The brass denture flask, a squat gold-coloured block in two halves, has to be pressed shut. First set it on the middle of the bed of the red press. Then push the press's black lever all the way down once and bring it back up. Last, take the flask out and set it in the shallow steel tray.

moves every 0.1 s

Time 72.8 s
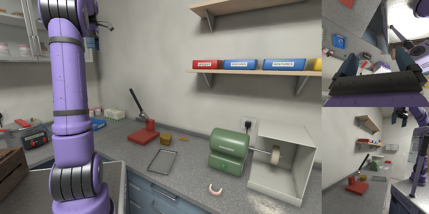C515 R411483469500600499518499402094e432469374

R499499499
R503504501500499499500
R510511504500497498500
R520519509501495497500
R530527512502493496500
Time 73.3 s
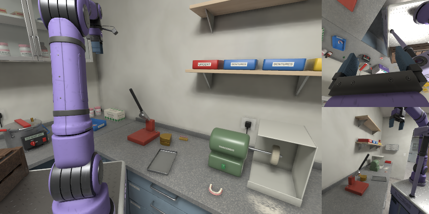C515 R416488471503600500522499403094e433469373

R535533515501491495500
R537535516501490495500
R537535516502491495500
R538535515503491495500
R537535516503491495500
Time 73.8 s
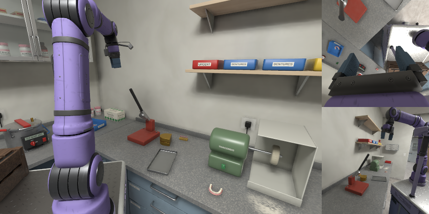C515 R439509480512599505540500409094e435469374

R538535517503491495500
R537534516503491495500
R536534516503491495500
R536535516503490495500
R537535516503490495500
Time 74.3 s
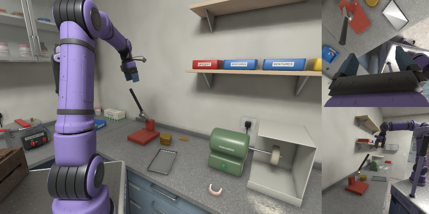C515 R460529489519597512556499417094e438470379

R538535516503491495500
R537535517504491496500
R536535517504491496500
R536536516504491496500e506507520
R533537515504490496500
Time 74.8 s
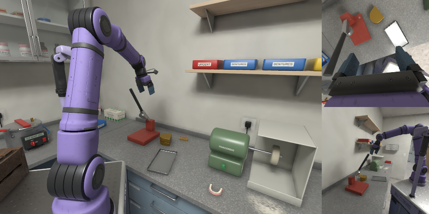C515 R481549498523595522570500428094e443473389

R532540515505490496500
R531541514505490496500
R529543513505490496500
R525544512505490496500
R522546511505490497500
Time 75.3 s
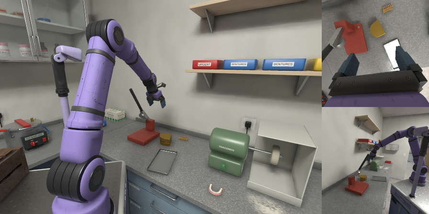C515 R497573505524591535582500443094e450479400

R520548511505490497500
R518549509505490497500
R515551508506490497500
R511549506506490498500
R508551505506490498500
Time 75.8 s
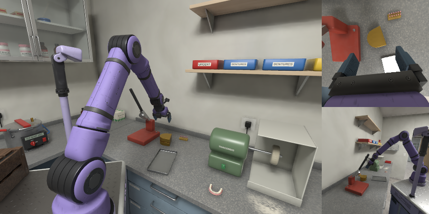C515 R506601510521586548592500460094e464488412

R506552504505490498500
R503550503505490498500
R502548501505491498500
R500540500504493499500
R498527500503495500500
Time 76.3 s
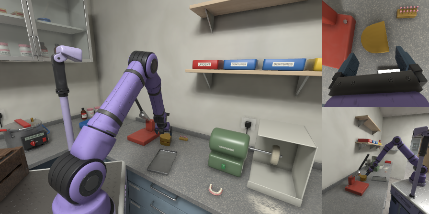C515 R508627511515581557597500475094e481502422

R499514499502497500500
R499505499
hold
hold
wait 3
R499498499
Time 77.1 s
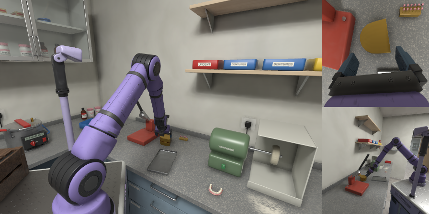C515 R507629511514580558597500477094e484505423

hold
R499498499
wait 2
R500505505
R501512511
R503517517500500499500
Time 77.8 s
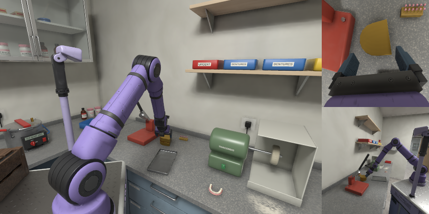C515 R507631513514580558597500477094e484507425

R504519519
R503518519
R503517518
R503515516
R502513513
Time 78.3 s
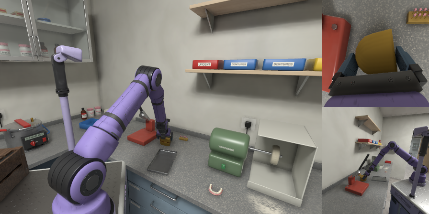C515 R510641523514580558597500477094e486519434

R501508508
R500504504
R500500501501501500500
hold
hold
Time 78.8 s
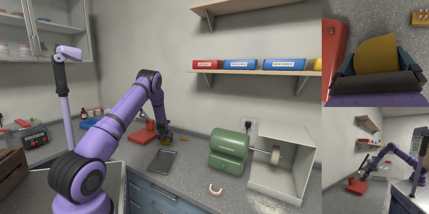C515 R511645527515580559597500476094e486522437

R500498499500500500460
R500498499500500500460
R499498499500500500460
R499499499500500500490
R499499499500500499490
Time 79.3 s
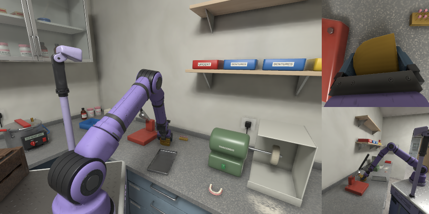C515 R511645527514580559597500476088e486522437

R499499499500500499490
hold
hold
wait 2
R500490499
R499480499
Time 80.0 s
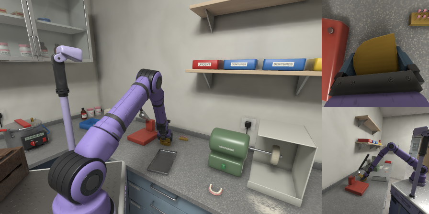C515 R511644526515580558597500476088e486521436

R497466500
R493457497
R481463492500502500500
R467475488500505500500
R457487486500507500500
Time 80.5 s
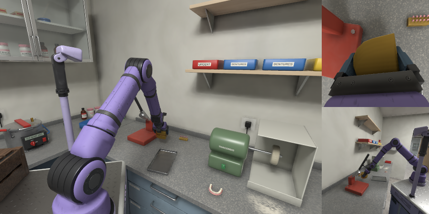C515 R501628523518580557596500471088e475508432

R452493484501507500500
R452498483500507500500
R450499485500507500500
R453499494500508500500
R454499504500509500500
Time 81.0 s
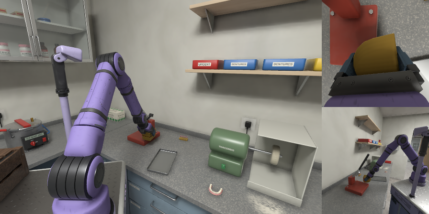C515 R478629518524580555591500460088e442503435

R461500519500509500500
R470500533500509499500
R480500539500508499500
R487499539501506500500
R495498529501504500500
